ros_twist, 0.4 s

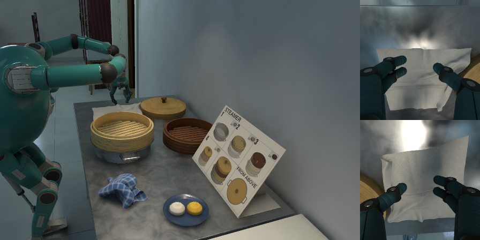R 508 8 135, 0 0 -100, -100 5 0, 47, tips 0 -32 145, 12 31 147, -12 31 147. L 512 260 131, 0 1 -100, 100 -4 0, 47, tips 0 32 145, 12 -31 146, -12 -32 146. Base. Camera 229 -1578 764, 34 84 -42, 93 -35 6

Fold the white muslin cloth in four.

right_twist: {linear: {x: 0.000, y: 0.000, z: 0.000}, angular: {x: 0.00, y: 0.00, z: 0.00}}
right_gripper: {position: 0.047}
right_thumb: {thumb_x: 0.000, thumb_y: 0.000, thumb_z: 0.000}
right_index: {index_x: 0.000, index_y: 0.000, index_z: 0.000}
right_middle: {middle_x: 0.000, middle_y: 0.000, middle_z: 0.000}
left_twist: {linear: {x: 0.000, y: 0.000, z: 0.000}, angular: {x: 0.00, y: 0.00, z: 0.00}}
left_gripper: {position: 0.047}
left_thumb: {thumb_x: 0.000, thumb_y: 0.000, thumb_z: 0.000}
left_index: {index_x: 0.000, index_y: 0.000, index_z: 0.000}
left_middle: {middle_x: 0.000, middle_y: 0.000, middle_z: 0.000}
cmd_vel: {linear: {x: 0.073, y: -0.082}, angular: {z: -0.008}}
